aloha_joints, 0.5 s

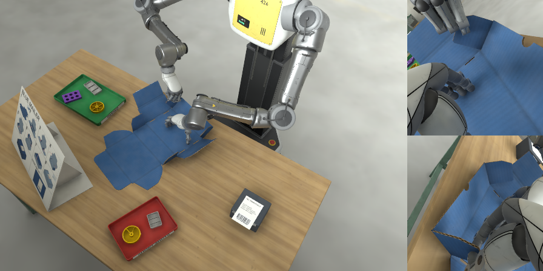R joints 32 56 -62 130 43 -61 -7, 477 -169 869, 18 -22 -96, 20 96 -19, 0, tips 19 44 121, 21 59 123, 7 49 68, -11 47 60. L joints 39 22 -51 92 66 -67 -44, 563 -26 814, 8 -2 -100, 16 99 -1, 104, tips 9 11 131, 24 -116 133, 6 -118 132, -11 -119 128. Torso joints 798. Base. Camera 1223 615 2052, -47 -36 -81, -65 76 4
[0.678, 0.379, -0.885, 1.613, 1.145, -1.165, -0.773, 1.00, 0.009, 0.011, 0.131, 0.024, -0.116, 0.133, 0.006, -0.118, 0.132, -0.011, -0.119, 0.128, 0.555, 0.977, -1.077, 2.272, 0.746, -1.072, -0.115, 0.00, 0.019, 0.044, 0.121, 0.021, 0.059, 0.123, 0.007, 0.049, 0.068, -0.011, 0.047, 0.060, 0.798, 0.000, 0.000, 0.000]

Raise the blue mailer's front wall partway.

[0.673, 0.372, -0.894, 1.586, 1.145, -1.159, -0.787, 0.93, 0.008, 0.001, 0.133, 0.024, -0.107, 0.135, 0.006, -0.113, 0.133, -0.011, -0.119, 0.127, 0.756, 0.923, -1.062, 1.959, 1.373, -1.115, -0.343, 0.01, 0.021, 0.059, 0.115, 0.022, 0.043, 0.113, 0.007, 0.048, 0.067, -0.011, 0.047, 0.061, 0.796, 0.000, 0.000, 0.000]
